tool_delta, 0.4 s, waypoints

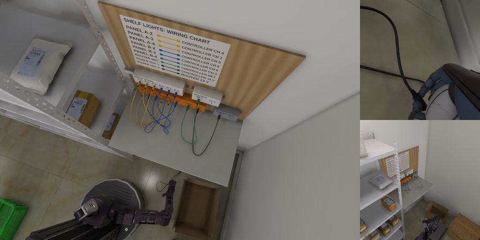R -46 1938 15, 32 95 -3, -16 9 98, 2, tips 15 28 91, 15 48 92, 6 37 55, -8 35 49, -18 34 45. Base. Camera 1977, 1 94 33, 100 -1 0

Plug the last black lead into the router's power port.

R502508536502506499498t501504498i501495498m500500500r500500500l500500500 B500500500
